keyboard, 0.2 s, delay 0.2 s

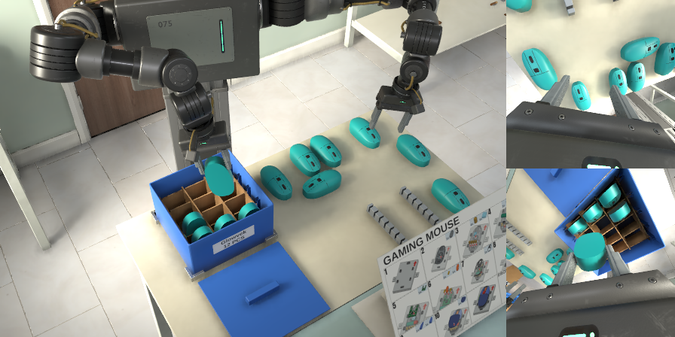R -113 989 930, 18 98 4, -98 18 -8, 54. L 355 1101 1181, -21 98 -4, -98 -21 -3, 74. Base. Camera 2078, -2 73 68, 100 2 0

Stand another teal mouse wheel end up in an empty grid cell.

R> a2 f5 s2 k1 q10 j4 x9 L> d37 f17 w21 i2 q10 l4
